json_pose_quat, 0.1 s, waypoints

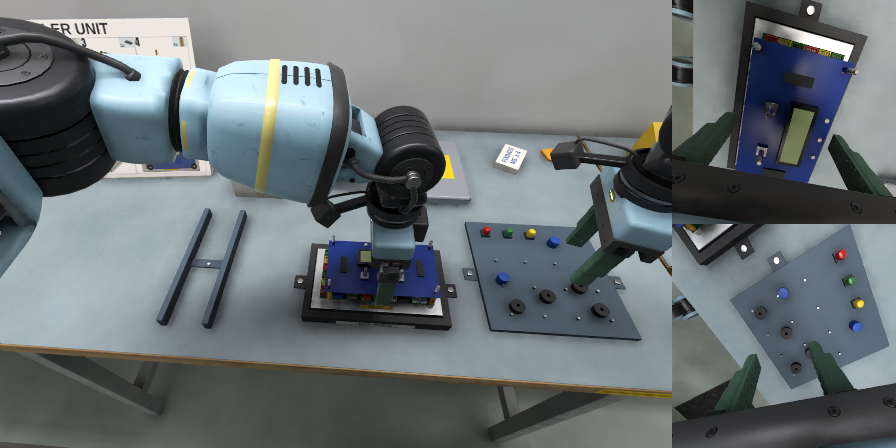R 469 -303 926, 0 1 -100, 96 -28 0, 56. L 475 -45 873, 1 0 -100, 100 1 1, 106. Base. Head 4 50. Camera 196 5 1291, 64 5 -77, 7 -100 0
{"right": {"position": [0.469, -0.303, 0.926], "rotation": [0.004, -0.800, -0.600, -0.001], "gripper": 0.056}, "left": {"position": [0.475, -0.045, 0.873], "rotation": [0.005, 0.703, 0.711, 0.003], "gripper": 0.106}, "base": [0.000, 0.000, 0.000], "head": [0.071, 0.871]}

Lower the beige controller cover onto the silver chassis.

{"right": {"position": [0.472, -0.292, 0.935], "rotation": [0.004, -0.778, -0.628, -0.001]}, "left": {"position": [0.476, -0.044, 0.893], "rotation": [0.005, 0.706, 0.708, -0.002]}, "base": [0.000, 0.000, 0.001], "head": [0.063, 0.872]}
